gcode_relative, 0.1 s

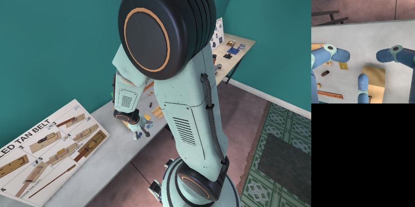R 295 -27 105, -3 -25 -97, 58 78 -22, 45, tips 0 -31 132, 27 15 133, -27 15 132. Base. Head -47 50. Camera 26 155 714, 44 -47 -77, -73 -69 0

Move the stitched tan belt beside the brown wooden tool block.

G91 G1 X0.0 Y0.0 Z0.0 A0.0 B0.0 C0.0 S45.9
M100 (base) -0.5 -3.4 0.0
